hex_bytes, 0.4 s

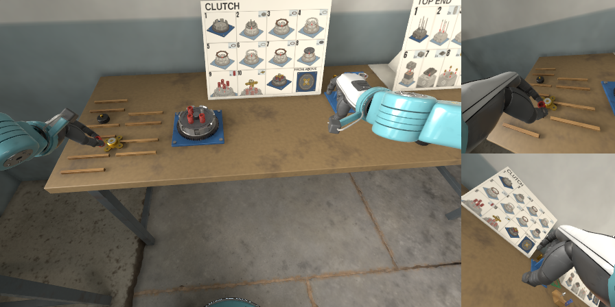R 261 359 438, 2 89 46, 0 -46 89, 39, tips 15 10 125, 15 84 125, 6 43 74. L -343 412 364, 35 88 32, 67 0 -74, 3, tips 15 -35 124, 16 -61 125, 7 -43 64. Base. Camera 1302, 0 79 61, 100 0 0

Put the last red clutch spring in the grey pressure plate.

80080080080080080095E800800800800800800800800800C998F088682B7F878CFFF8008008008008008008017F37FD800800800
